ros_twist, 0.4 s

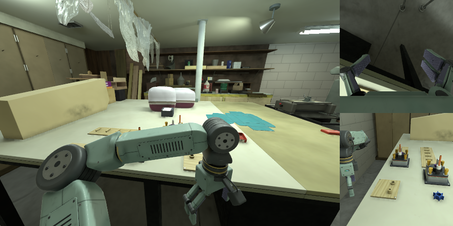R 432 -239 -10, 0 0 -100, 0 100 0, 120. Base. Camera 243 -35 362, 89 -36 -28, -37 -93 0

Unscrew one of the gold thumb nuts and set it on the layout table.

twist: {linear: {x: 0.000, y: 0.000, z: 0.017}, angular: {x: 0.00, y: 0.00, z: 0.00}}
gripper: {position: 0.120}
cmd_vel: {linear: {x: 0.000, y: 0.000}, angular: {z: 0.000}}
